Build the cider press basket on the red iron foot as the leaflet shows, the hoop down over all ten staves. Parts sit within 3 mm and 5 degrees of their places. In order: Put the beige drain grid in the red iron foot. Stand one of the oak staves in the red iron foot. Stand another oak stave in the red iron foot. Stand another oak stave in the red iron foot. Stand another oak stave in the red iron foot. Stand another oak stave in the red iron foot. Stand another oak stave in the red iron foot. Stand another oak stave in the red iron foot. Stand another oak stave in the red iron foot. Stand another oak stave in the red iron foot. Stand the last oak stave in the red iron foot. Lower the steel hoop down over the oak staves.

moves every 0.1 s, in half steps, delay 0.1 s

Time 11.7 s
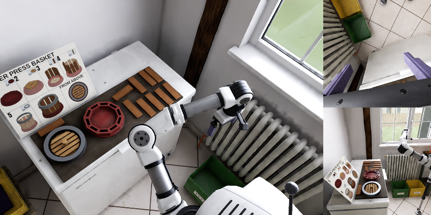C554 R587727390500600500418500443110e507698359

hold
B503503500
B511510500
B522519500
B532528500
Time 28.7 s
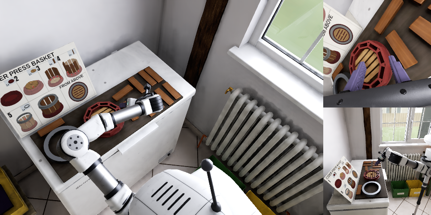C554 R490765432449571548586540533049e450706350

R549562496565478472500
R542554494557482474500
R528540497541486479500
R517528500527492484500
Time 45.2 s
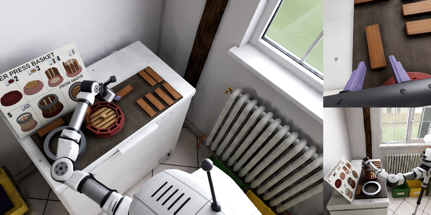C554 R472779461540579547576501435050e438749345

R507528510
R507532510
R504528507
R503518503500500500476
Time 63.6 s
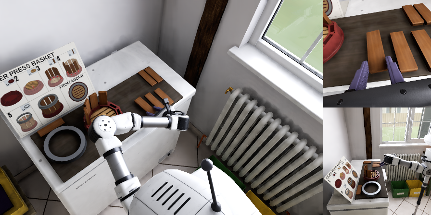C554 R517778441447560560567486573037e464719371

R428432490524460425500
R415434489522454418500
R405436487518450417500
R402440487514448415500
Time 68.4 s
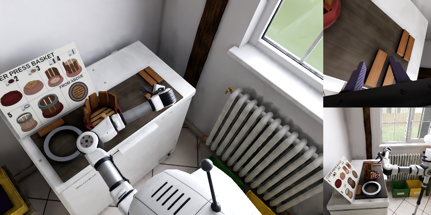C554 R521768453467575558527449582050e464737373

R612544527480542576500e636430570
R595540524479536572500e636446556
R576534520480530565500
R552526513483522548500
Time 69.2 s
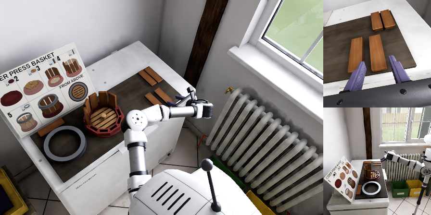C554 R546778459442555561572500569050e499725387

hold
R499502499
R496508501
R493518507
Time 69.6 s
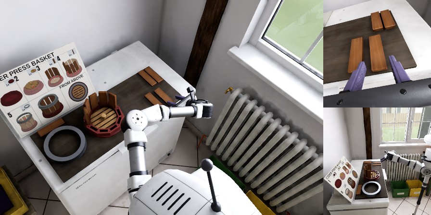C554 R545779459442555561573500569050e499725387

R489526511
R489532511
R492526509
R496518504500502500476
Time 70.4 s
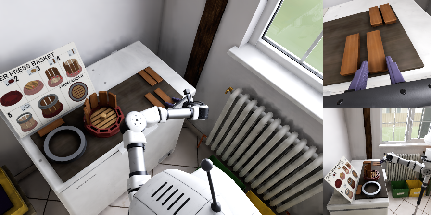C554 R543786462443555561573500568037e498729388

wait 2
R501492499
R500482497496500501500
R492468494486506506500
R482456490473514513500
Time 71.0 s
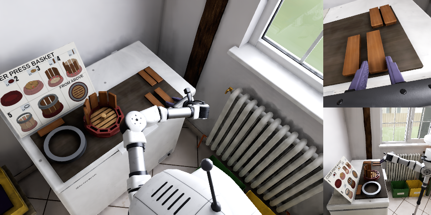C554 R542782461443556560574504567037e497726387

R466446483455522520500
R448440476438530526500
R429438472424538526500
R415440466417544527500
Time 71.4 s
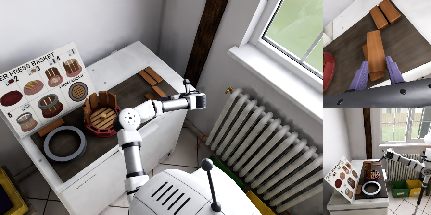C554 R532770456444569545582541540037e489715382

R405442462414550524500
R401446461414554519500
R398450461414556513500
R398456461414556507500
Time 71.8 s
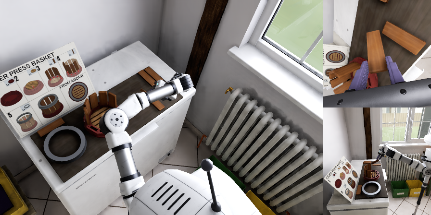C554 R512759448445582519578558476037e479706374

R400462459415558503500
R405466462418558497500
R419476465428552493500
R435486472439544493500
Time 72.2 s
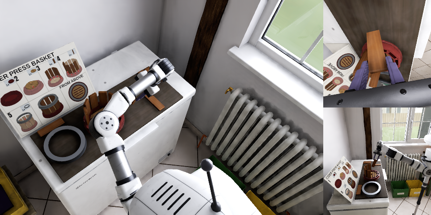C554 R492752440449586491557526422037e472703370

R455494480456532496500
R473496487470520496500e501498499
R489498494486510497500e504494499
hold
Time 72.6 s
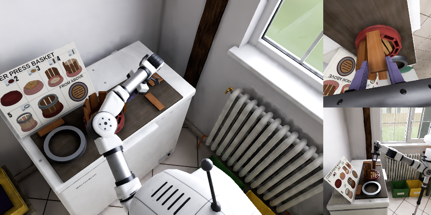C554 R485751437450584480543504410037e472703369

hold
R500500500
R496500499
R484502493
R473504487500502500500
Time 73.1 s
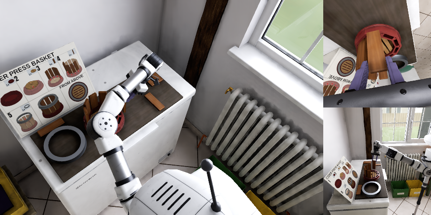C554 R484751437449584480543505410037e471703369

R473506487
R480506492
R490510496
R496514499499500501500
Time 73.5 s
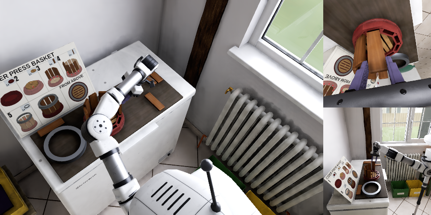C554 R480753435449584481542504409037e467703366

R499522501497500500500
R500526503496500499500
R499530504
R499526504499500499500
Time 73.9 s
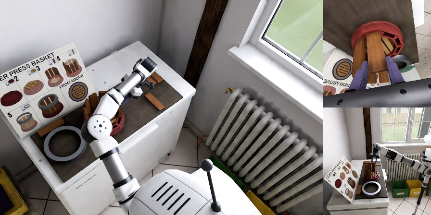C554 R479758435450584479542502409037e467706368

R499514501
hold
hold
R500502500500500500510
R500502500500500500504
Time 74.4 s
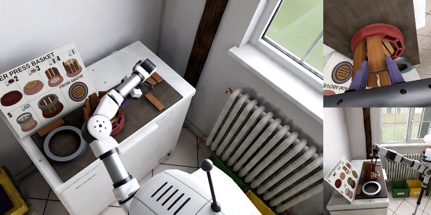C554 R479760435450584478542502409037e467707368

R501498501
R503492503
R510484504
R516476507501498501500
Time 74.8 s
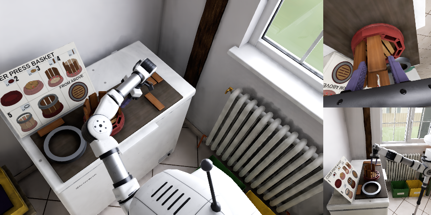C554 R480759436450584478542502409041e468706368

R525474511511492503509
R534476514523484506500
R544484515540472508500
R554500517555460510500
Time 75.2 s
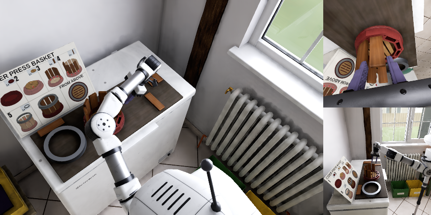C554 R486754438449585484550513414041e471703369

R564516518569450507500
R572528521579446506500
R579538520583442501500
R583546521583442496500
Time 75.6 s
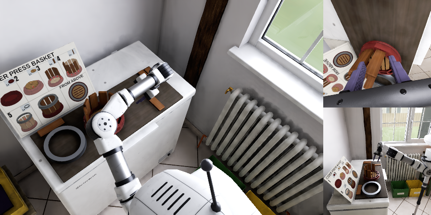C554 R500757442446584509572552454050e473702369

R583548521585444489500
R585550520586446484500e528528531
R581550518586448479500
R578550518585452474500
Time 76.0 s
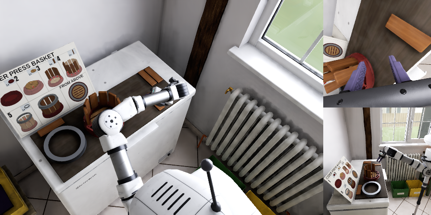C554 R517768446444574536582553521050e479707375

R566544515581458473500
R552538513571464474500
R535530510555474479500
R523522506538484484500
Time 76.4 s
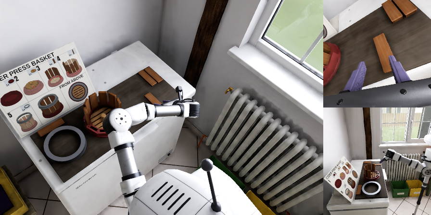C554 R530777449442559557576514563050e486715381

R511510503521490490500
R504504501510496496500
hold
R500500500500500500500
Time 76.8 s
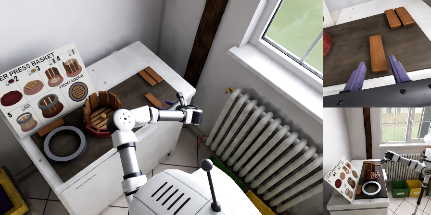C554 R533779450442554562573500569050e487717382

hold
R499504501
R496512504
R490520507
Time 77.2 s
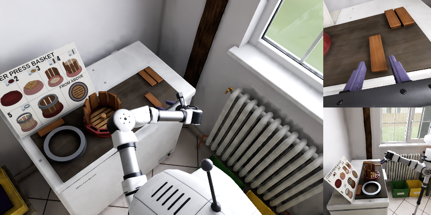C554 R532780450442554561573500569050e487718382

R489528509497500500500
R492530509
R494522506
R499512501500500500476
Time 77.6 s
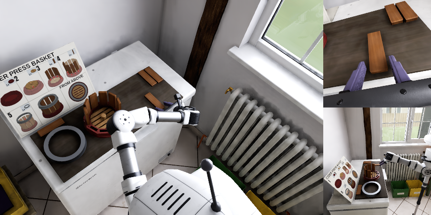C554 R530785452442555560573501569050e486721383

R500504500
hold
hold
hold
hold
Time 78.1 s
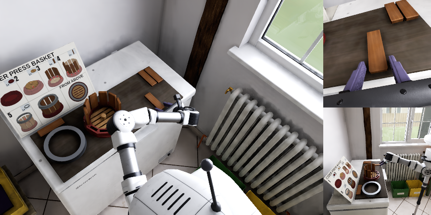C554 R530786452442555560573501569048e486721383

hold
hold
R500496500
R501488499500502500500
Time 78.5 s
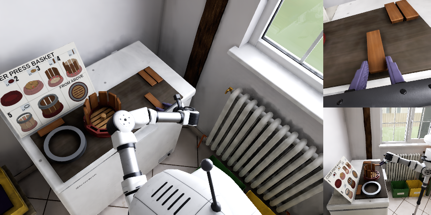C554 R530785452442555560573501569037e486721383

R499476496493506504500
R494464492482512513500
R484454484468522521500
R474446477452532531500
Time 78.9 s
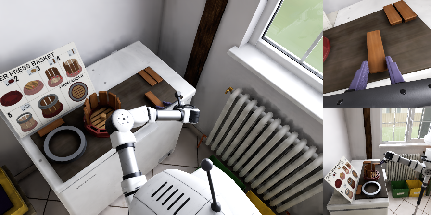C554 R529779450443558559578515561037e485715381

R462442470441542537500e466444463
R450444462431550541500e450458459
R442448456427556543500e439478459
R438450455425558541500e442478456
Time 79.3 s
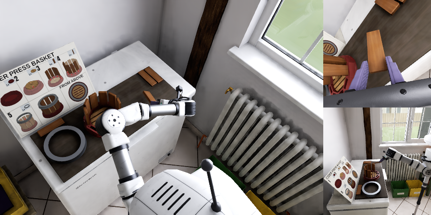C554 R519767443444567549581557514037e475706372

R433454453425560538500e443480452
R432454452425564535500e443488452
R432458452424566531500e449484449
R433462453424566528500e457474446
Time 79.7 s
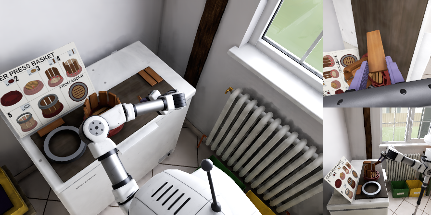C554 R505757433445576535555564446037e463702362

R435468455427568526500
R435472458428570521500
R439480465432566517500
R449486472441558514500
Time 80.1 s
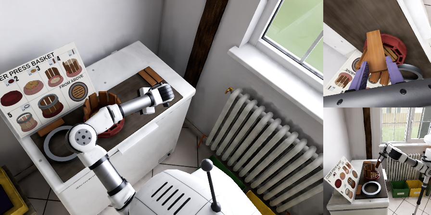C554 R492751424447582521508530405037e456697351

R463494480453546510500
R475498489469532506500
R486500494483518503500
R494500497493508501500
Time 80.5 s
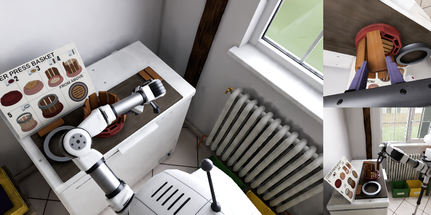C554 R486751421447584514483505402037e454697348

hold
hold
R487504504
R475506506
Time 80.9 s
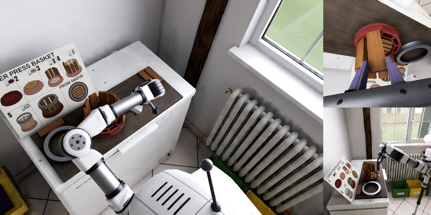C554 R485751421447584514481504402037e453697348

R473508507
R482506504500502500500
R492510503
R497514503
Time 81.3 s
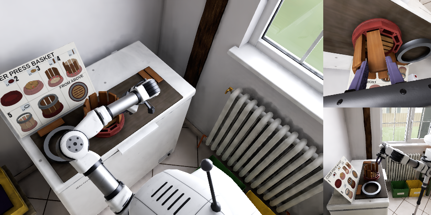C554 R481753422447584514481504402037e452698347

R500522503497500500500
R500526503
R500528503497500500500
R501524501497500500500
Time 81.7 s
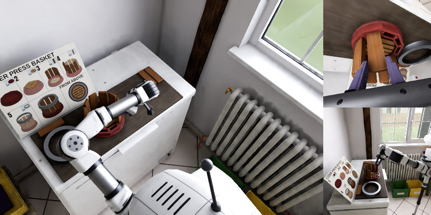C554 R481758423447584512481502402037e451700349

R501516501
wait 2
R500502500500500500510
R500502500500500500504
R500500500
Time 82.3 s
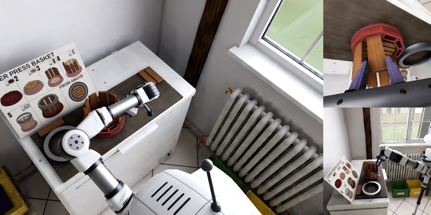C554 R481759423447584512481501402037e452701350

R503496500
R507490499
R516480499501498499500
R520472500504494499500
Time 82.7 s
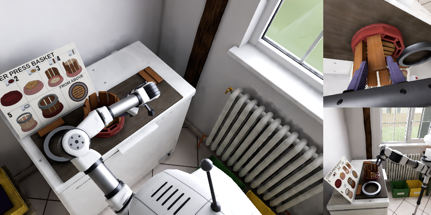C554 R483757423447584512481502402041e453700350

R527472507516484499500
R533476518527472496508
R538488538542458491500e521504530
R544502555555446490500e527512541
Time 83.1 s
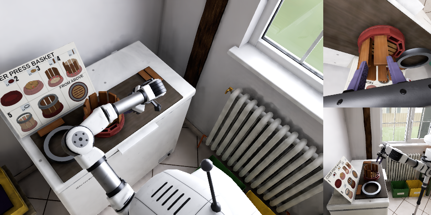C554 R489753427447583517501521402041e456699353

R550518572565436486500e535522552
R552526583571432483500
R555532592573432477500
R560536596575434476500
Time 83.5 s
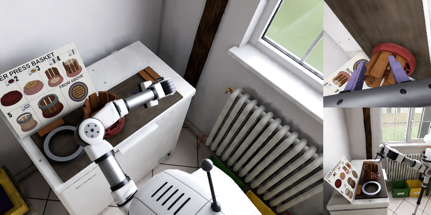C554 R500757443445578531547559435049e465704365

R561540597576434472500
R561542597576436469500
R558544597575438464500
R557546596576442463500
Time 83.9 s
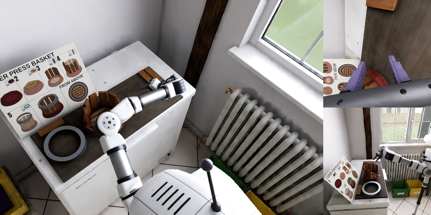C554 R513766464444570544578563500049e478716378

R554546590576444460500
R551544582575448459500
R540538568568454460500
R530532552557462466500
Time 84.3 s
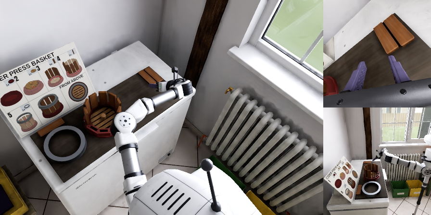C554 R523775481443560556579524556049e491730386

R518522532542474474500
R510514518527484484500
R503506508514494491500
hold
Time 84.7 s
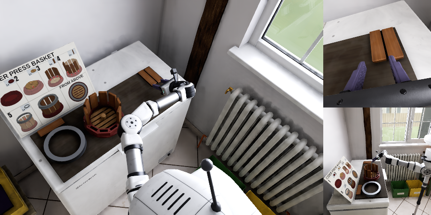C554 R526778485442555561572500569049e495735388

hold
hold
R499508501
R497518503
R494528506500500503500
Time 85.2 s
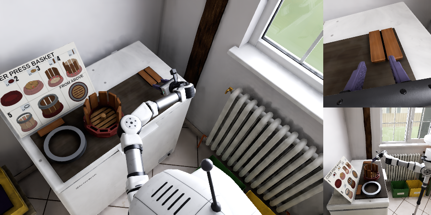C554 R526779486443555561573500569049e495736388

R492532509
R486528514
R480516520
R477506523
